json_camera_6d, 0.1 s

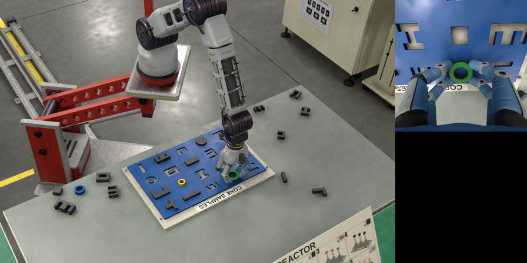R 123 150 1891, -1 72 70, 85 -36 39, 29, tips 19 -23 146, 18 22 145, -18 22 146, -18 -22 146. Base. Camera 1443, 1 -72 -69
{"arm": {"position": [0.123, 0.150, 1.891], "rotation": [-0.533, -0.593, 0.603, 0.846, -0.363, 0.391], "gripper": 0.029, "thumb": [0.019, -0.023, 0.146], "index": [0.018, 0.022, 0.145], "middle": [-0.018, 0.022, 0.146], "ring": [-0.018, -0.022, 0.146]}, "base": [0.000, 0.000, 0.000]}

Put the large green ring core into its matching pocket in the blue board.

{"arm": {"position": [0.123, 0.151, 1.892], "rotation": [-0.532, -0.594, 0.603, 0.846, -0.363, 0.390], "gripper": 0.030, "thumb": [0.019, -0.024, 0.146], "index": [0.018, 0.023, 0.145], "middle": [-0.018, 0.023, 0.146], "ring": [-0.018, -0.023, 0.146]}, "base": [0.000, 0.000, 0.000]}
